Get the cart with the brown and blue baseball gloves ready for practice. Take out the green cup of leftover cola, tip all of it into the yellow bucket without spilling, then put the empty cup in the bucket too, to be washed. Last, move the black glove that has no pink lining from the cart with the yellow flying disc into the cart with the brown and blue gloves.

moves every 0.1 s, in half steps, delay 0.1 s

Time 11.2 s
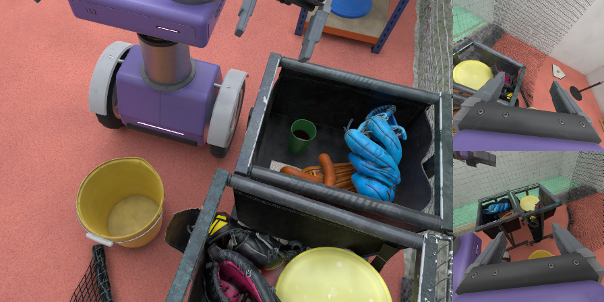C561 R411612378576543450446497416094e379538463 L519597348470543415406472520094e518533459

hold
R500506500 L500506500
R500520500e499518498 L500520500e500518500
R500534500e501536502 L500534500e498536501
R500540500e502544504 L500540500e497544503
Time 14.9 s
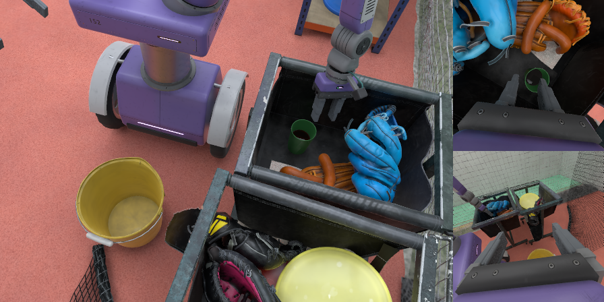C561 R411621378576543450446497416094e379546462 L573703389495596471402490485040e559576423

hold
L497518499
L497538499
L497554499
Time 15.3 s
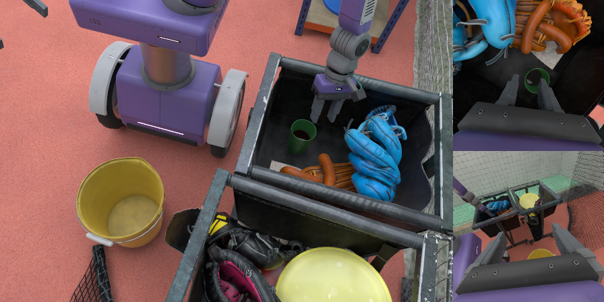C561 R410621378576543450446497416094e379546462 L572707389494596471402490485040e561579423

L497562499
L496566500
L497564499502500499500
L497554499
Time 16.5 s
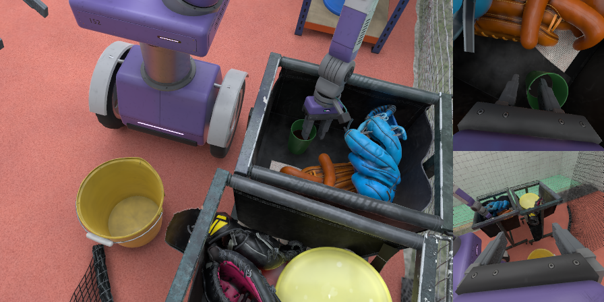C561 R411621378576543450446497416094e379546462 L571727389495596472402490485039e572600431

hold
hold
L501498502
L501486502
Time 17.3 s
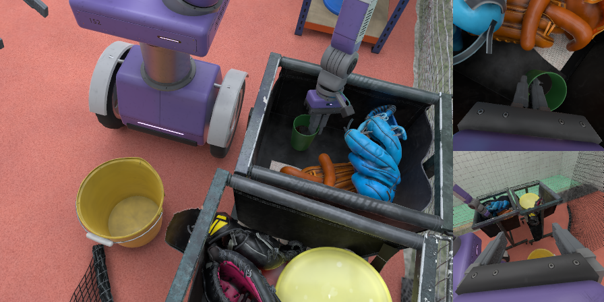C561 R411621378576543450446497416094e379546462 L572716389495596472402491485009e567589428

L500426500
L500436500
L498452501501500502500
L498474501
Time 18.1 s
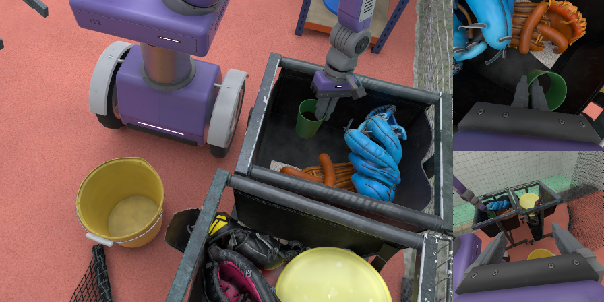C561 R411621378576543450446497416094e379546462 L571701389495596472402490485009e556574421

L500478500500502500500
L500456500500504500500
L499428498500504500500
L499404498498506501500
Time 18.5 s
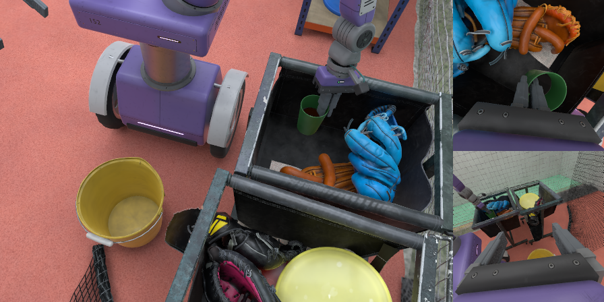C561 R411621378576543450446497416094e379546462 L571693389494596472401490487009e550567421

L501386497498508501500
L497378497500510500500
L481378487500516500500
L462390474500522500500
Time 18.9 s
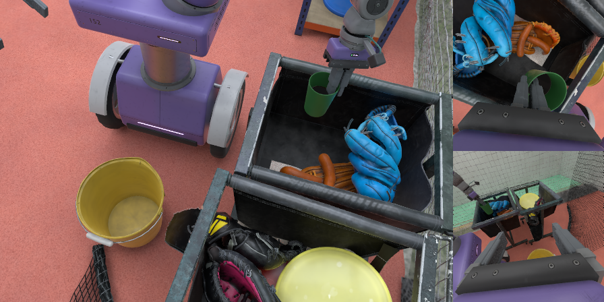C561 R411621378576543450446497416094e379546462 L571670388493596472401490494009e539555426

L434422456499532498500
L409456440499538498500
L394484432499542498500
L392498431497542499500
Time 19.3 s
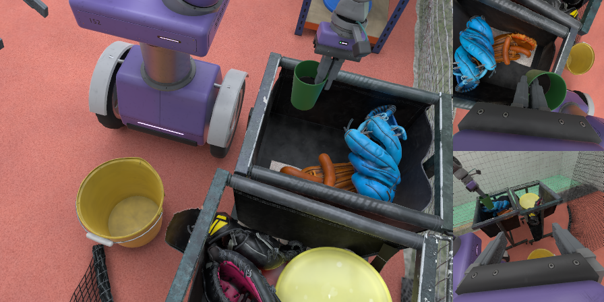C561 R411621378576543450446497416094e379546462 L555656378487596474402492518009e530547435

L390504432497542499500
L390504432499542498500
L390502432499542498500
L390502432497542499500
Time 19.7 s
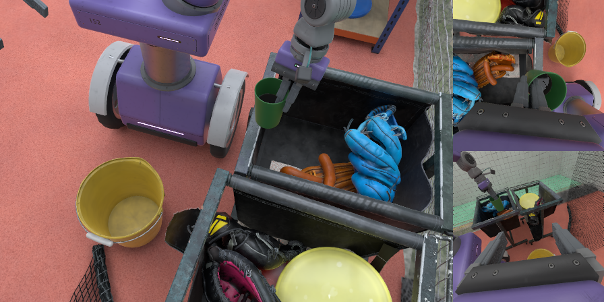C561 R411621378576543450446497416094e379546463 L528657361481596479414494551009e527549426

L392502431497542499500
L391504433497542499500e487524438
L391506435497542499500
L391512440497542499500
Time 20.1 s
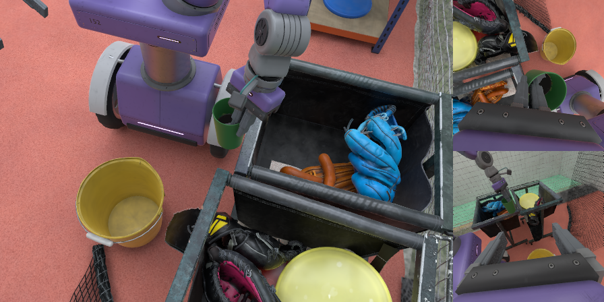C561 R411621378576543450446497416094e379546463 L508658348477596484432496573009e525552416

L387522446493542499500
L387536455488542499500
L391552468484540499500
L394566480479540498500
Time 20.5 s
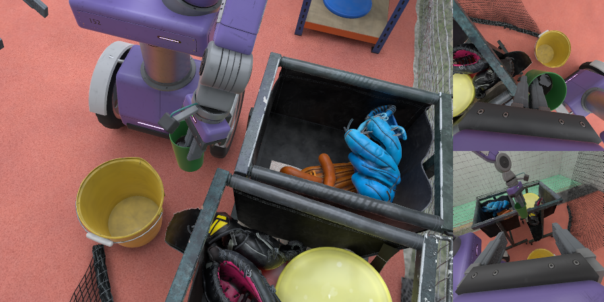C561 R411621378576543450446497416094e379546463 L484664337473595486458502591009e518559401

L400576493478536499500
L407582503476534500500
L409588508475534503500
L410588510475532503500
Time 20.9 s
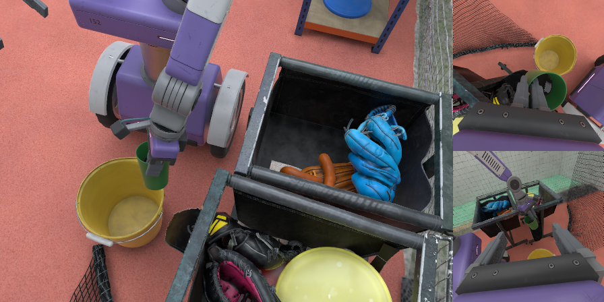C561 R411621378576543450446497416094e379546463 L462681335469593478484518597009e508567389

L413590511474532501500
L413588511474532501500
L413588511476532500500e404572469
L413588511476532500500e400578478
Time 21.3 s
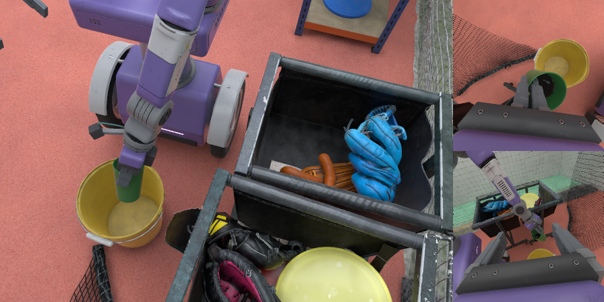C561 R411621378576543450446497416094e379546463 L442700337462587469507536593009e492581379

L410588510474532501500e403588485
L414586509474532501500
L421580510472530502500
L434570510471524504500
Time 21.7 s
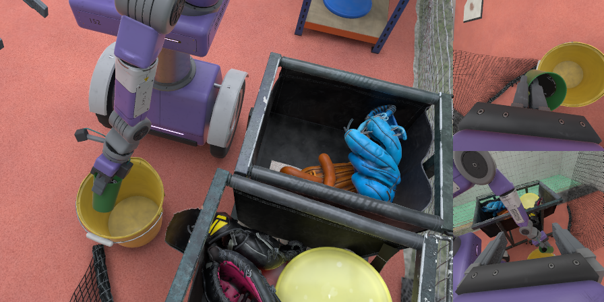C561 R411621378576543450446497416094e379546462 L421722340452580463530554578009e468604376

L456552509468516508500
L477532508467510510500
L494518507467504515500e474554510
L503508507470502516500e484550507
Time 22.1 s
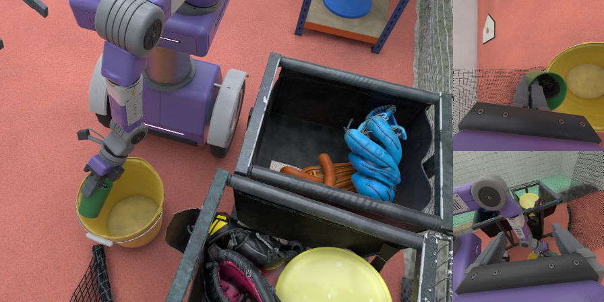C561 R411621378576543450446497416094e379546462 L414730342444568453533571563009e460615378

L507504510472500515500
L509500509474498514500
L509496511474500514500
L507492510475500513500
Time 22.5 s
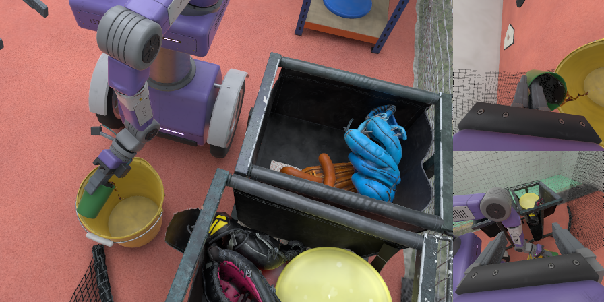C561 R411621378576543450446497416094e379546462 L415730344437550440524585546009e458625379

L508492512475500513500
L506490513475500513500
L506490513475500513500e498540510
L508490512475500513500e497542512
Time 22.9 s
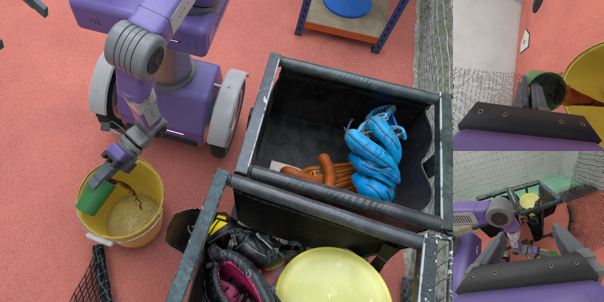C561 R411621378576543450446497416094e379546462 L416728347433532433515594529009e459634380

L508490512475500513500
L508490512475500513500
L507492515475500513500
L507492515477500513500
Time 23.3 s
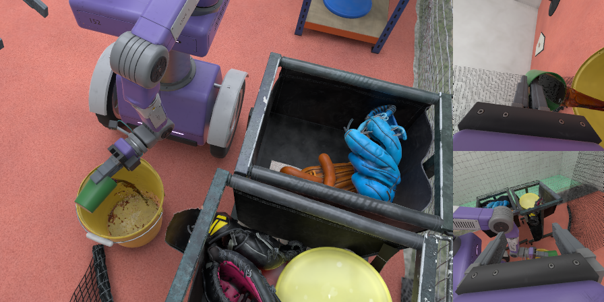C561 R411621378576543450446497416094e379546463 L418726349431512429506599511009e459643382

L507492515477500513500
L507490515475500513500e515544513
L507492515477500513500e524542509
L507494510483500510500e527534505
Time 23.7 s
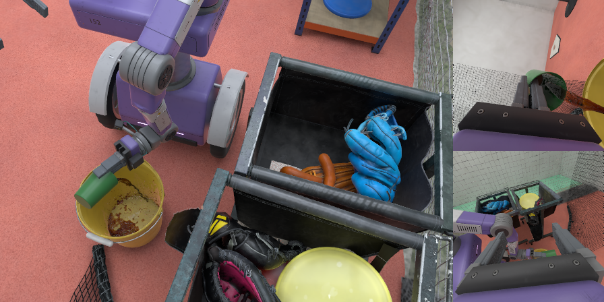C561 R411621378576543450446497416094e379547463 L420724353431491428495600492009e462655386

L505496506489500505500e519518502
hold
hold
hold
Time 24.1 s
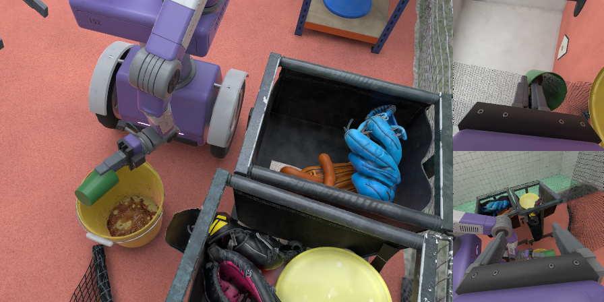C561 R411621378576543450446497416094e379546463 L420724354431486429493599487009e465658386

hold
hold
hold
hold
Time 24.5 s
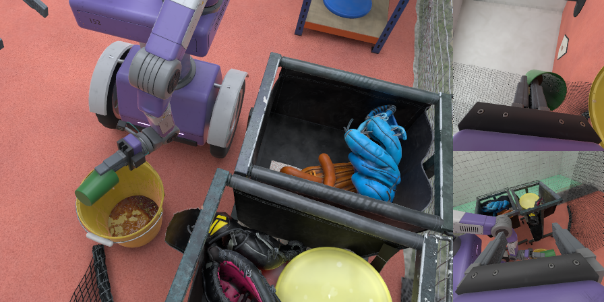C561 R411621378576543450446497416094e379546463 L420724354431486429493599487009e465658386

hold
hold
hold
hold
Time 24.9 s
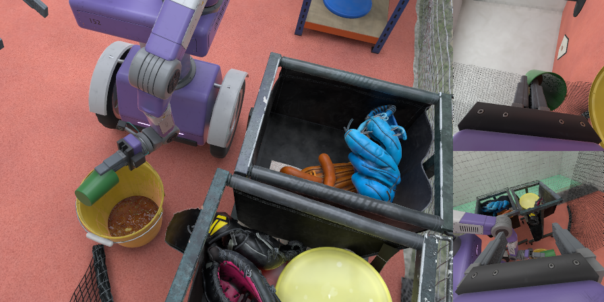C561 R411621378576543450446497416094e379546463 L420724354431486429493599487009e465658386

hold
hold
hold
hold
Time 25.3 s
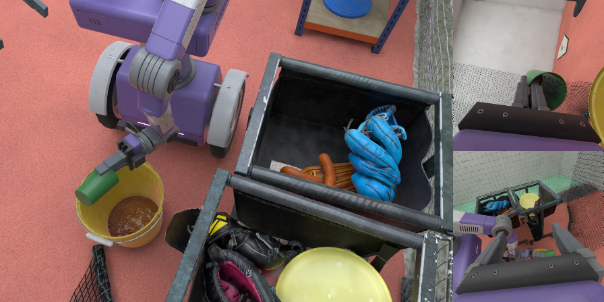C561 R411621378576543450446497416094e379546463 L420724354431486429493599487009e465658386

hold
hold
hold
hold
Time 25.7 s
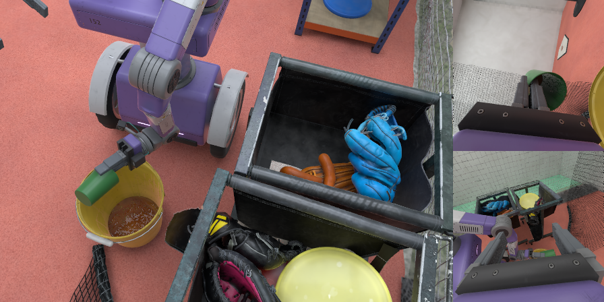C561 R411621378576543450446497416094e379546463 L420724354431486429493599487009e465658386

hold
hold
hold
hold
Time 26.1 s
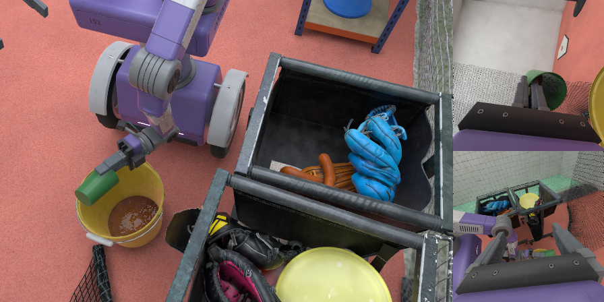C561 R411621378576543450446497416094e379546463 L420724354431486429493599487009e465658386

hold
hold
hold
hold
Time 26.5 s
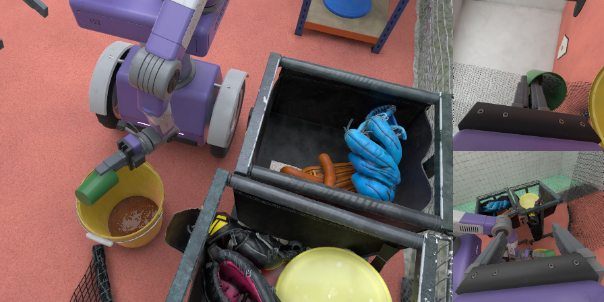C561 R411621378576543450446497416094e379546463 L420724354431486429493599487009e465658386

hold
hold
hold
hold
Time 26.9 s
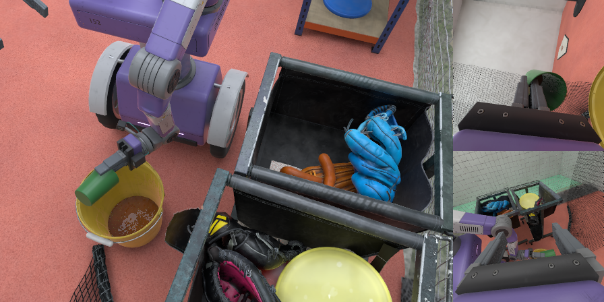C561 R411621378576543450446497416094e379546463 L420724354431486429493599487009e465658386

hold
hold
hold
L501508497511492499500e512496492
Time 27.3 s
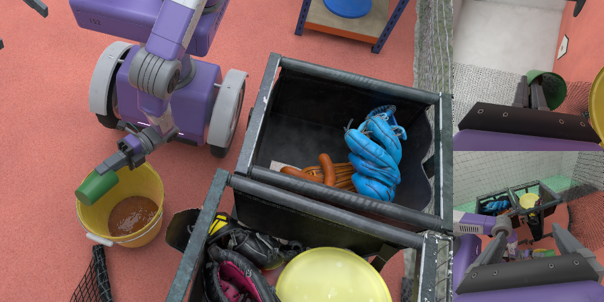C561 R411621378576543450446497416094e379546463 L420724354431486429493599487009e465658386

L502516495523484498500e523488483
L504524489536476497500e523480478
L506532489548470495500e518470476
L506536489556466497500e515464475
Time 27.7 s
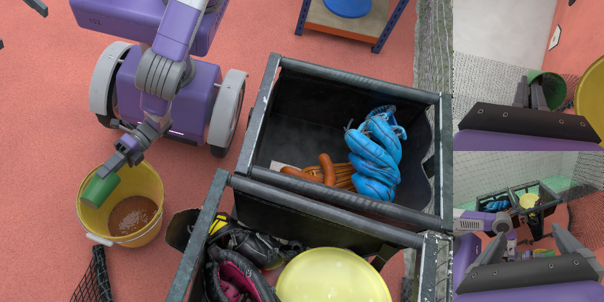C561 R411621378576543450446497416094e379546462 L421728352442503419495600507009e468655383

L509536491557464496500e510462478
L508538494557462496500e509462481
L509538496557462496500e511464482
L508538499557462496500
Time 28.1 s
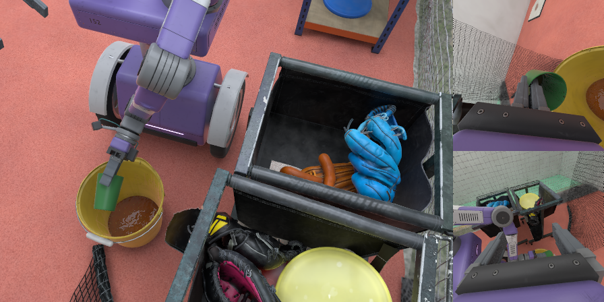C561 R411621378576543450446497416094e379546462 L423736350466540415490588546009e471648379

L509538500558462498500
L509540505556460503500
L509542509552458509500
L509544516550456517500
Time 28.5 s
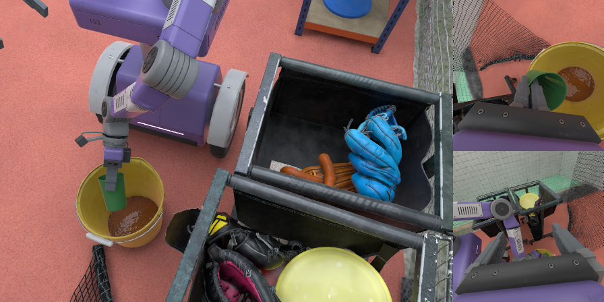C561 R411621378576543450446497416094e379546463 L424745351488573433472562573009e475643376

L511548519546452523500
L512550521539450528500
L510548522536450530500
L510548522534450531500
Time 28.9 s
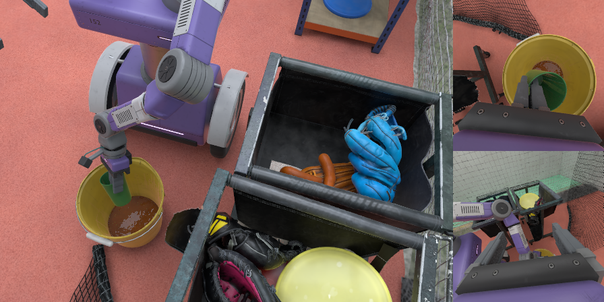C561 R410621378576543450446497416094e379546463 L427756356492591459432525569009e485650376

L509552524532450532500
L508568523531452530500
L506582519528458527500
L504590514516474517500e481552535
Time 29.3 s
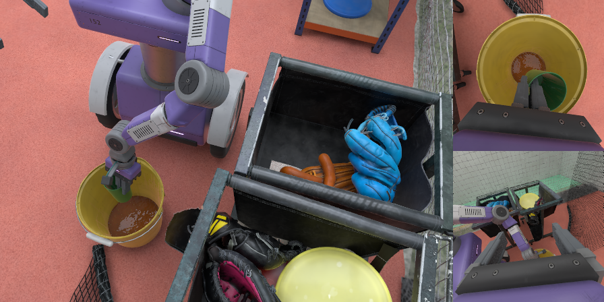C561 R411621378576543450446497416094e379546463 L428768360484595475411497546009e491659380

L502588505507488506500e452538535
L499568503e445528529
L501548502500500500517e439506517
L501522497e454492506
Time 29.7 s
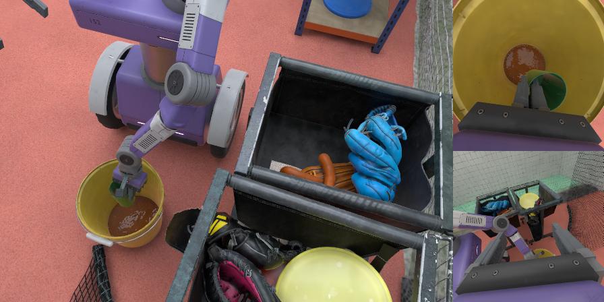C561 R411621378576543450446497416094e379546463 L428785362481596479408490538009e484669387

Le480492500
L502500499
hold
hold
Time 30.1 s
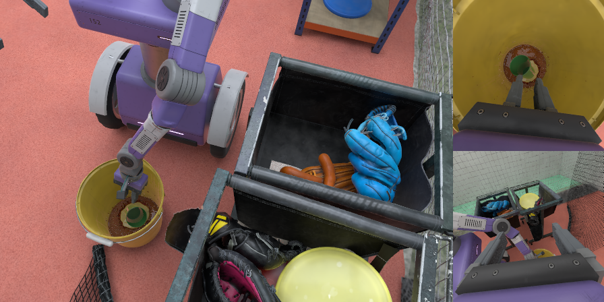C561 R411621378576543450446497416094e379546463 L429787361481596478408490538026e478667388

hold
L500500500
hold
hold
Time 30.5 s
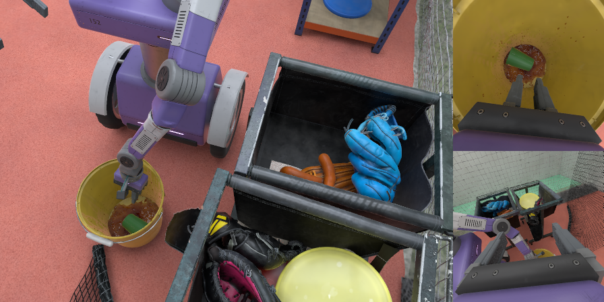C561 R411621378576543450446497416094e379546463 L429787361481596478408490538026e478668388

hold
hold
hold
hold
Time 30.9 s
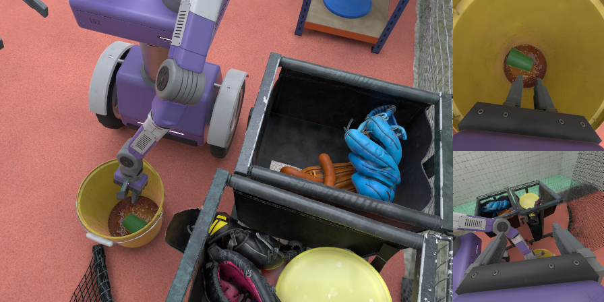C561 R411621378576543450446497416094e379546463 L429787361481596478408491538026e478668388

hold
hold
hold
hold
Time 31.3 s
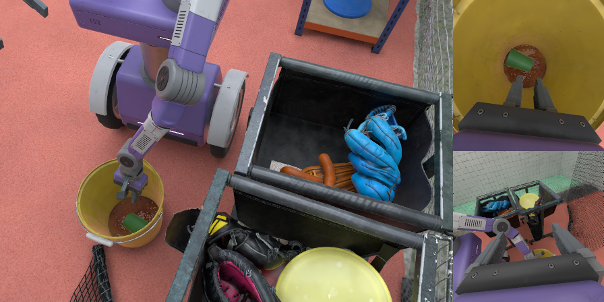C561 R411621378576543450446497416094e379546463 L429787361481596478408491538026e478668388

hold
hold
hold
hold
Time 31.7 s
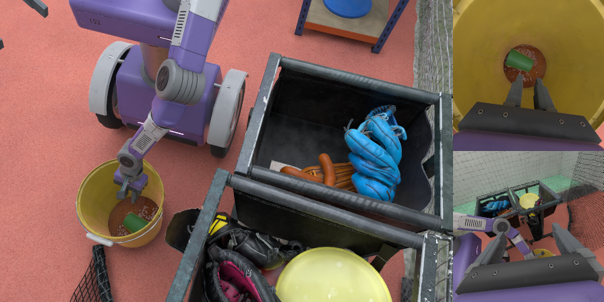C561 R411621378576543450446497416094e379546463 L429787361481596478408491538026e478668388

hold
hold
hold
hold
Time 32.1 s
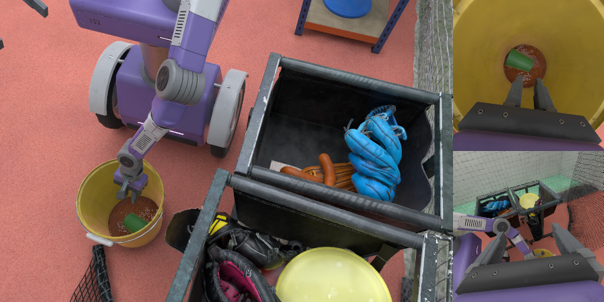C561 R411621378576543450446497416094e379546463 L429787361481596478408491538026e478668388

hold
hold
hold
hold
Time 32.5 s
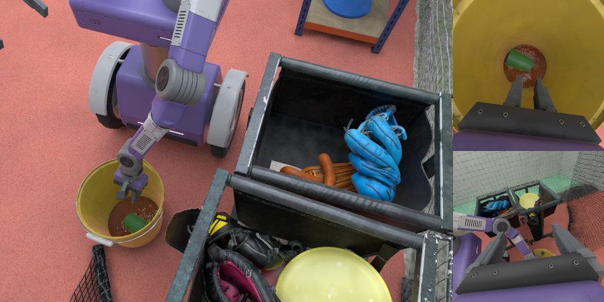C561 R411621378576543450446497416094e379546463 L429787361481596478408491538026e478668388

hold
hold
hold
hold
